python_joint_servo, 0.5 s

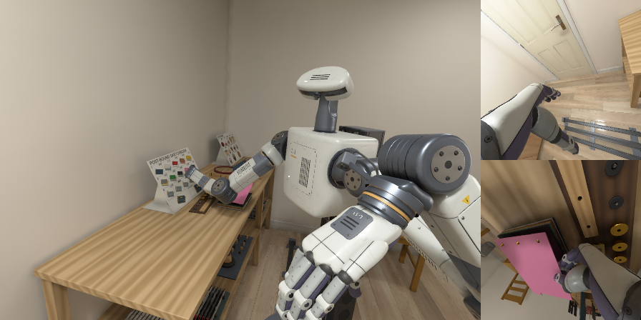R joints 47 9 77 70 84 101 104, 226 -594 70, -100 1 -1, 1 -10 -99, 0, tips 16 42 123, 23 53 125, 6 51 124, -10 43 56, -22 41 51. L joints -3 67 46 123 77 -103 16, 388 464 333, 0 0 -100, -100 0 0, 96, tips 15 12 123, 21 -106 124, 4 -106 125, -13 -107 122, -28 -104 102. Torso joints 690. Base. Camera 592 676 590, -32 -91 -25, -95 32 5
right.servo_j([0.815, 0.153, 1.346, 1.227, 1.473, 1.756, 1.816])
right.gripper.move(0.000)
right.move_thumb(0.016, 0.042, 0.123)
right.move_index(0.023, 0.053, 0.125)
right.move_middle(0.006, 0.051, 0.124)
right.move_ring(-0.010, 0.043, 0.056)
right.move_little(-0.022, 0.041, 0.051)
left.servo_j([-0.047, 1.170, 0.806, 2.142, 1.349, -1.793, 0.271])
left.gripper.move(0.096)
left.move_thumb(0.015, 0.012, 0.123)
left.move_index(0.021, -0.106, 0.124)
left.move_middle(0.004, -0.106, 0.125)
left.move_ring(-0.013, -0.107, 0.122)
left.move_little(-0.028, -0.104, 0.102)
torso.move(0.690)
base.move(0.000, 0.000, 0.000)

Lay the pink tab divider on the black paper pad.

right.servo_j([0.808, 0.147, 1.352, 1.221, 1.480, 1.749, 1.830])
right.move_thumb(0.021, 0.084, 0.096)
right.move_index(0.018, 0.028, 0.111)
right.move_middle(0.004, 0.029, 0.109)
right.move_ring(-0.011, 0.043, 0.055)
right.move_little(-0.021, 0.041, 0.051)
